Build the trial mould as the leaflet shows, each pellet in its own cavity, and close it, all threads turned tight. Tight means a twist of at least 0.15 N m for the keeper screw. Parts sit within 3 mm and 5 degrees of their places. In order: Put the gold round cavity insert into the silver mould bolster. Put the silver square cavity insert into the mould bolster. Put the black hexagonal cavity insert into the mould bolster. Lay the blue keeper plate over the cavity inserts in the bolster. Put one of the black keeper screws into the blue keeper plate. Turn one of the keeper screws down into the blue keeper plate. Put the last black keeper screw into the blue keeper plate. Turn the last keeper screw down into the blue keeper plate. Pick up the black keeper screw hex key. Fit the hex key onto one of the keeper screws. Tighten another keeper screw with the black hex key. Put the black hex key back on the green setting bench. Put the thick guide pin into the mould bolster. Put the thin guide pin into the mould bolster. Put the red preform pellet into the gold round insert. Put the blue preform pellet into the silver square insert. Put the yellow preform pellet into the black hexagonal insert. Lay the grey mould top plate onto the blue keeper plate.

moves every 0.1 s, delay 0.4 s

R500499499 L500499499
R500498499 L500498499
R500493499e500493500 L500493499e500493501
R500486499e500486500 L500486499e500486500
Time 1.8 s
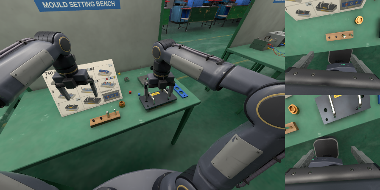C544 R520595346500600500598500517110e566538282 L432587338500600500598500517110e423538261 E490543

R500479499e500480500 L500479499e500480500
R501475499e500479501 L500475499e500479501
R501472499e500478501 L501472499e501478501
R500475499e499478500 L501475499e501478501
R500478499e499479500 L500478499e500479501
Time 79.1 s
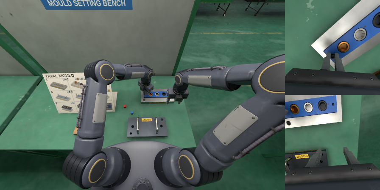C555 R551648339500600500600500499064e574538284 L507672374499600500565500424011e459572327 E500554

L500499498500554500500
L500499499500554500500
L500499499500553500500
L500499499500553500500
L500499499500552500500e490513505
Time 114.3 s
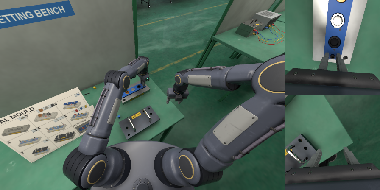C555 R551648339500600500600500499064e574538284 L502672400500600500444500583022e473588331 E500554

hold
hold
hold
hold
hold
L499499499500516500500
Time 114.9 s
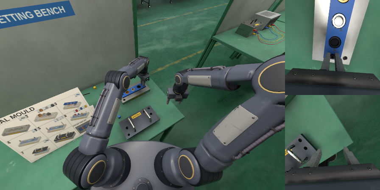C555 R551648339500600500600500499064e574538284 L502672400500600500441500581012e473588331 E500554

L499499499500533500500
L499499499500545500500
L499499499500551499500
L499499499500552499500
L499499499500553500500
L499499499500554500500
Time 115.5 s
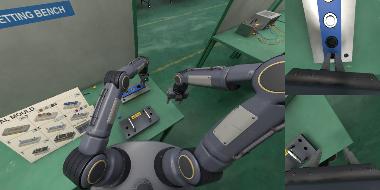C555 R551648339500600500600500499064e574538284 L502672400500600500469500595012e472588332 E500554

L499499499500553500500
L499499499500553500500
L499499499500553500500
L499499499500553500500
L499499499500553500500
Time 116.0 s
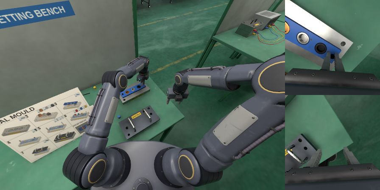C555 R551648339500600500600500499064e574538284 L502672400500600500560500580012e470589332 E500554

L499499499500554500500
L499499499500554500500e492506502
L499499499500553500500
L499499499500554500500
L499499499500554500500
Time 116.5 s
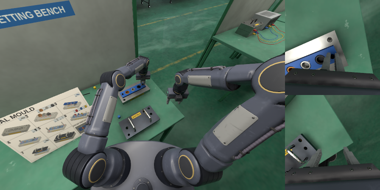C555 R551648339500600500600500499064e574538284 L502672400500600500600500496012e467590333 E500554

L499499499500554500500
L499499499500553500500
L499499499500553500500
L499499499500553500500
L499499499500553500500
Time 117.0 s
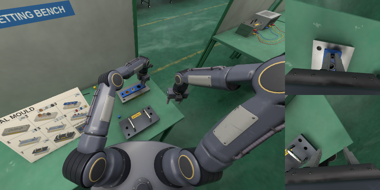C555 R551648339500600500600500499064e574538284 L502672400500600500553500415012e464592334 E500554

L499499499500554500500
L499499499500554500500
L499499499500553500500
L499499499500552500500
L499499499500548500500
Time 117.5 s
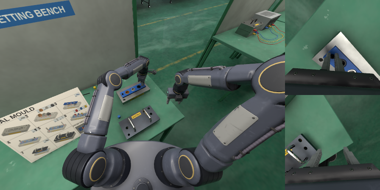C555 R551648339500600500600500499064e574538284 L502672400500600500460500408012e462593335 E500554

L499499499500540500510e496507502
L499499499500525500500
hold
hold
L500500498500498500500
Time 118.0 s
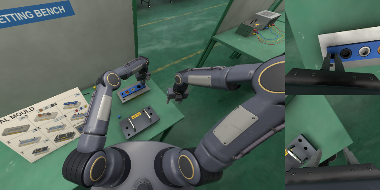C555 R551648339500600500600500499064e574538284 L502672400500600500403500475012e460594336 E500554

L500500499500484500500
L500499499500468500500
L500499499500456500500
L499498498500450500500
L499499498500448500500
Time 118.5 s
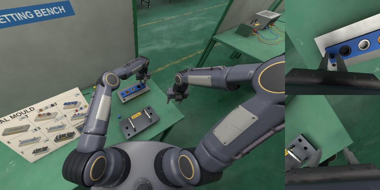C555 R551648339500600500600500499064e574538284 L502672400500600500401500486022e460596336 E500554

L499499499500446500500
L500499499500446500500
L500499499500447500500
L500499498500447500500
L499499499500447500500
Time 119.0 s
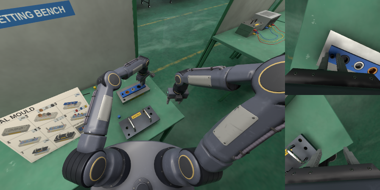C555 R551648339500600500600500499064e574538284 L502672400500600500445500417022e461594335 E500554

L499499499501446500500
L499499499501447500500e502499500
L500499498500446500500
L499499499500446500500
L500499499500446500500
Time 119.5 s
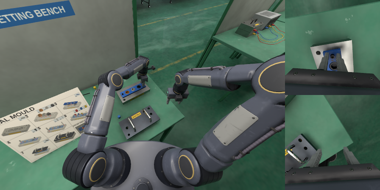C555 R551648339500600500600500499064e574538284 L502672400500600500537500407022e464592335 E500554

L499498499500446500500
L499499498500447500500
L499499499500446500500
L499499499500446500500
L499499499500446500500
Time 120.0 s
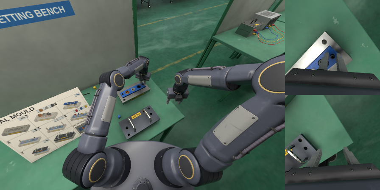C555 R551648339500600500600500499064e574538284 L502672400500600500598500478022e466591334 E500554

L500499499501446500500
L500499499501448500500
L499499499500447500500
L499499498500447499500
L500499498500447500500e502500498
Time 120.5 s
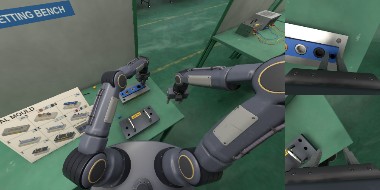C555 R551648339500600500600500499064e574538284 L502672400500600499573501568022e469590333 E500554

L499499499500448500500
L499500499500451500500
L499499499500459500500
L500499499500475500500
L499499499
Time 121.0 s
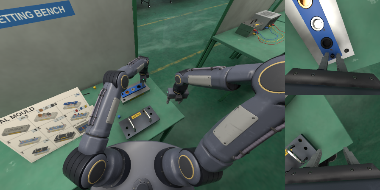C555 R551648339500600500600500499064e574538284 L503672400500600500485500599022e471588332 E500554

hold
L499499499501500500478
hold
hold
hold
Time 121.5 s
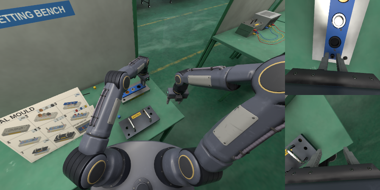C555 R551648339500600500600500499064e574538284 L502672400500600499441500581022e473588331 E500554

hold
hold
L499499499500516500500
L499499499500533500500
L499499499500546500500
L499499499500551500500
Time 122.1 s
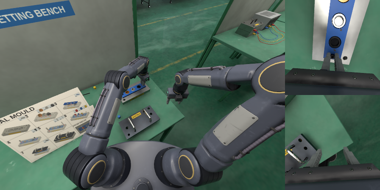C555 R551648339500600500600500499064e574538284 L502672400500600500441500581011e473588331 E500554

L499499499500553500500
L499499499500554500500
L499499499500553500500
L499499499500553500500
L499499499500553500500
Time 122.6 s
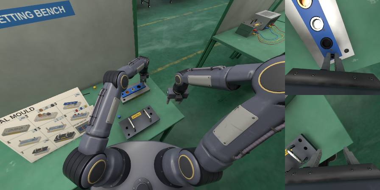C555 R551648339500600500600500499064e574538284 L502672400500600500506500600011e471588332 E500554

L499499499500553500500
L499499499500553500500
L499499499500553500500
L499499499500554500500e494507504
L499499499500553500500
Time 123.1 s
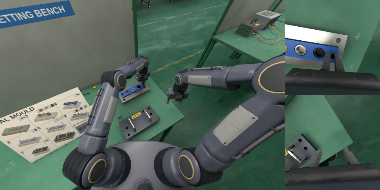C555 R551648339500600500600500499064e574538284 L502672400500600500586500552011e469589333 E500554

L499499499500554500500
L499499499500554500500
L499499499500554500500
L499499499500552500500
L499499499500553500500
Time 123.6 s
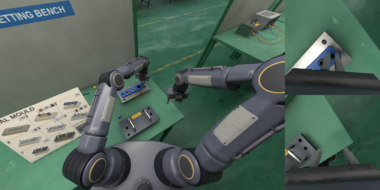C555 R551648339500600500600500499064e574538284 L502672400500600500591500459011e465591334 E500554

L499499499500553500500
L499499499500553500500
L499499499500554500500
L499499499500553500500
L499499499500553500500e494507502
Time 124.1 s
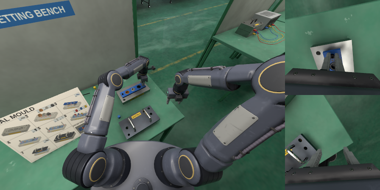C555 R551648339500600500600500499064e574538284 L502672400500600500518500402011e463592335 E500554

L499499499500552500500
L499499499500553500500
L499499499500548500500
L499499499500540500510
L499499499500524500500
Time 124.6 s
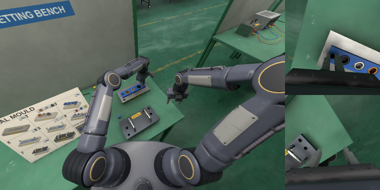C555 R551648339500600500600500499064e574538284 L502672400500600500429500430011e461594335 E500554

hold
hold
L500499498500497500500
L500499498500483500500
L500499499500467500500
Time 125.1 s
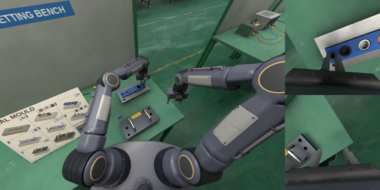C555 R551648339500600500600500499064e574538284 L502672400500600500401500490020e460596336 E500554

L500499499500455499500
L500499499500449500500
L499499499500446500500
L500500498500445500500
L499499498500446500500
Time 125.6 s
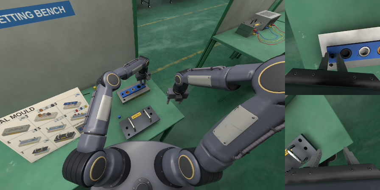C555 R551648339500600500600500499064e574538284 L502672400500600500409500459021e460595336 E500554

L499499498500444500500e503500500
L499499499500444500500
L499499499500446500500
L500498499500445500500
L500499499500445500500
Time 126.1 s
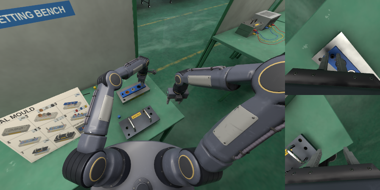C555 R551648339500600500600500499064e574538284 L502672400500600500484500401021e462593335 E500554

L500499499500445500500
L499499499500446500500
L499499499500445500500
L499499499500446500500
L499499499500446500500
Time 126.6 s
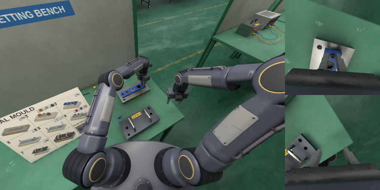C555 R551648339500600500600500499064e574538284 L502672400500600500574500433021e464592334 E500554

L499499499500446500500e503501500
L499499498500445500500
L499499498500446500500
L500499499500450500500
L500499499500459500500
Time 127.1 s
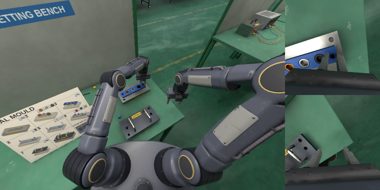C555 R551648339500600500600500499064e574538284 L502672400500600500597500526021e467590333 E500554

L500499499500475500500
L499499499
hold
L499499499501500500479
hold
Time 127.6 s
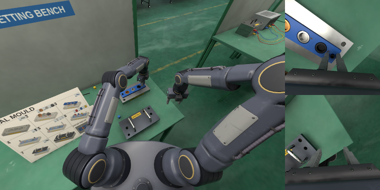C555 R551648339500600500600500499064e574538284 L502672400500600499544501590021e470589333 E500554

hold
hold
hold
hold
hold
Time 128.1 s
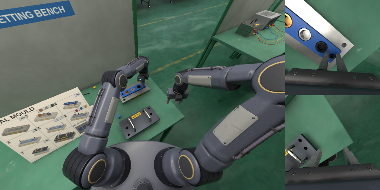C555 R551648339500600500600500499064e574538284 L502672400500600500540500592015e470589332 E500554

hold
L499500499500518500500
L499500499500536500500
L499500499500548500500
L499500499500552500500
L499500499500555500500
L499500499500557500500
L499500499500557500500
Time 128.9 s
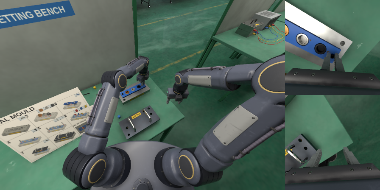C555 R551648339500600500600500499064e574538284 L502672400500600500562500579011e469589333 E500554

L499500499500555500500
L499500499500556500500
L499500499500557500500e493507503
L499500499500556500500
L499500499500557500500
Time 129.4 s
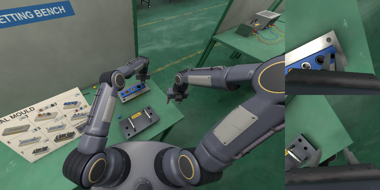C555 R551648339500600500600500499064e574538284 L502672400500600500600500492011e466590334 E500554

L499500499500557500500
L499500499500557500500
L499500499500557500500
L499500499500556500500
L499500499500556500500
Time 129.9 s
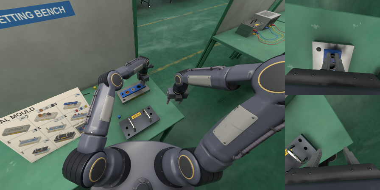C555 R551648339500600500600500499064e574538285 L502672400500600500545500411011e463592335 E500554

L499500499500556500500
L499500499500550500500
L499500499500543500500
L499500499500525500500
hold
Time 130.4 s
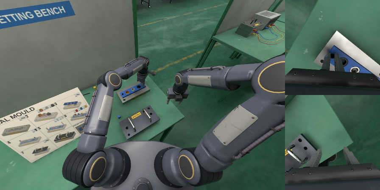C555 R551648339500600500600500499064e574538285 L502672400500600500447500415011e462594335 E500554

hold
L499500499500500500500
hold
L499500499500500500510
hold
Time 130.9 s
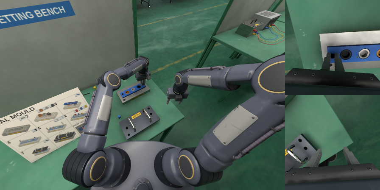C555 R551648339500600500600500499064e574538285 L502672400500600500408500460011e461595336 E500554

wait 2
L499497499500500500517
L498490498
L495484498501498500500e492493499
L481484495501493500500
L464488492500488499500
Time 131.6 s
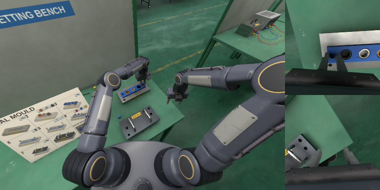C555 R551648339500600500600500499064e574538284 L502673400500600500408500460028e461595336 E500554

L447492489500482499500
L437494487500478500500
L431496485500476500500
L431497485499476500500
L431499485499476500500
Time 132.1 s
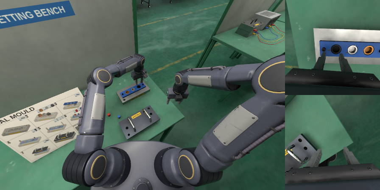C555 R551648339500600500600500499064e574538284 L492666398500600500414500450038e452588335 E500554

L430500485500475500500
L432503486500474500500
L431505486500473500500
L433509487500472500500
L432511488500470500500
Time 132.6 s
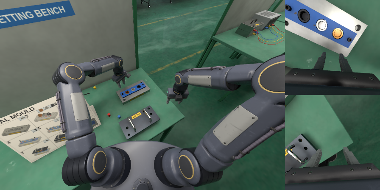C555 R551648339500600500600500499064e574538284 L456665391500600500443500418038e428576326 E500554

L431512490500469500500e474509489
L431511491500470500500
L433510491500472500500
L437508492500475501500
L451506494500481501500
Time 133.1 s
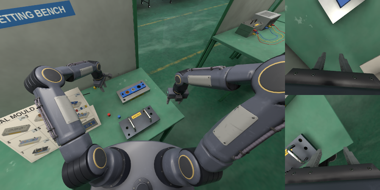C555 R551648339500600500600500499064e574538285 L420670385500600500492500400038e412573317 E500554

L465504495500488500500
L483502497500494500500
L495499499
hold
hold
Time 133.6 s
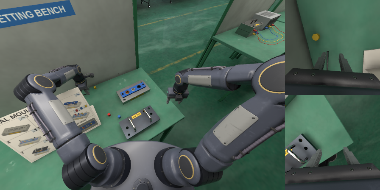C555 R551648339501600500600499499064e575538284 L389674382500600500536500407038e401578313 E500554

hold
hold
L502499499
hold
L502499499
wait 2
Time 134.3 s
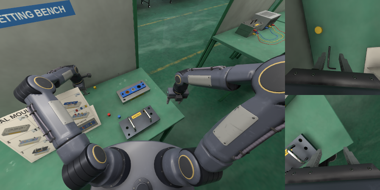C555 R551648339501600500600499499064e575538284 L386675381500600500539500408038e400580313 E500554

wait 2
Le508497505
Le513494508
Le515494509
Le515495509
Le513497508
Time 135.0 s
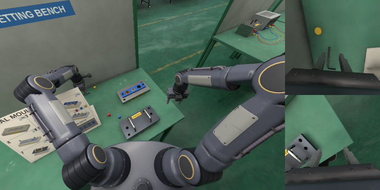C555 R551648339501600500600499499064e575538284 L386675381500600500539500408038e400580313 E500554

hold
hold
hold
hold
L501501499
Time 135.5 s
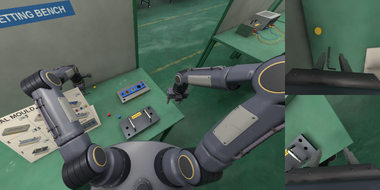C555 R551648339501600500600499499064e575538284 L386675381500600500539500408038e407576316 E500554

L501503500
L500505500
L500504499
L500504499
L501504499500501500500
L501505499
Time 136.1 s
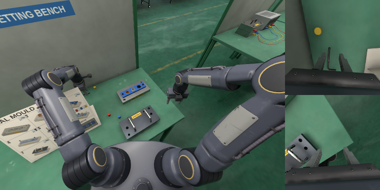C555 R551648339501600500600499499064e575538284 L386676382500600500539500408038e407577317 E500554

L501505499
L500504500
L500504500
L500504499
L501505499
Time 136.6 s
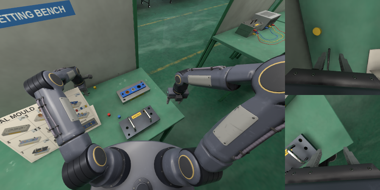C555 R551648339501600500600499499064e575538284 L386679382500600500538500407038e407579318 E500554

L501504499
L501503499
L500502499
hold
L500501499
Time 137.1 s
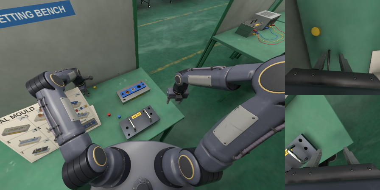C555 R551648339501600500600499499064e575538284 L386682382500600500538500407038e407580318 E500554

L501501499
L501501499
L501502499
L501499499
hold
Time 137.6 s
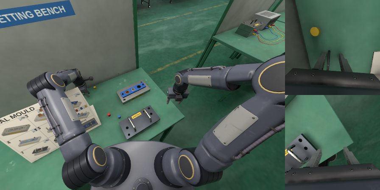C555 R551648339501600500600499499064e575538284 L386683382500600500538500407038e406581319 E500554

hold
hold
hold
hold
hold
L501498500500500500462
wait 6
